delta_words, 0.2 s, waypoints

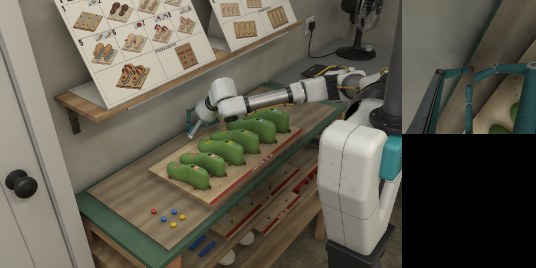R -84 763 1271, -46 76 47, 53 65 -54, 8, tips 0 0 200, 14 8 146, -14 8 146. Base. Camera 785, -3 53 85, 100 5 0

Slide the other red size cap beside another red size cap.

R left 35 down 5 near 38 ccw 1 open 2t500504499i500500500m500500500 B500500500
